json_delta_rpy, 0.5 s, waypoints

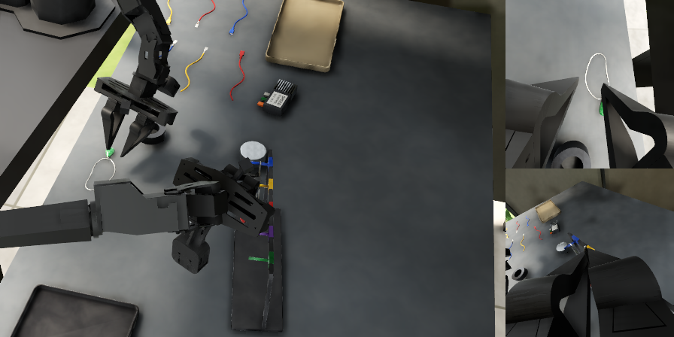R 627 -30 196, 30 82 -48, 94 -35 -1, 0. L 346 98 55, -18 -52 -84, -97 25 5, 28. Camera 788 -796 1034, -15 68 -72, 96 28 7

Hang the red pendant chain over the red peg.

{"right": {"position": {"x": 10.8, "y": 0.4, "z": -20.5}, "rotation": {"roll": -0.1, "pitch": -0.4, "yaw": 0.2}}, "left": {"position": {"x": -0.1, "y": 0.0, "z": -0.1}}}
